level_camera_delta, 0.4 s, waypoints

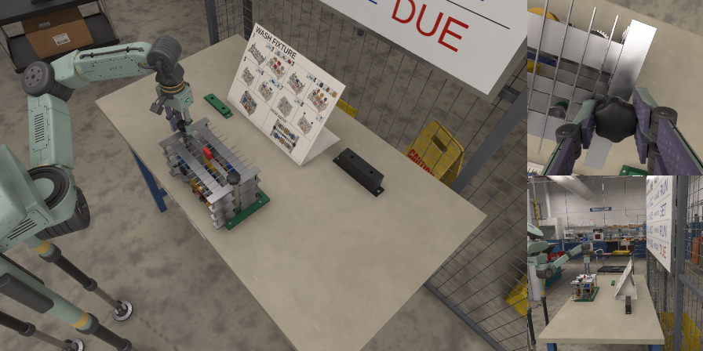R -242 779 742, -1 100 -1, -85 0 53, 34. Base. Camera 958, 0 81 58, 100 0 0

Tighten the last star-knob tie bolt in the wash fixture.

R502500501500608499491 B500500500
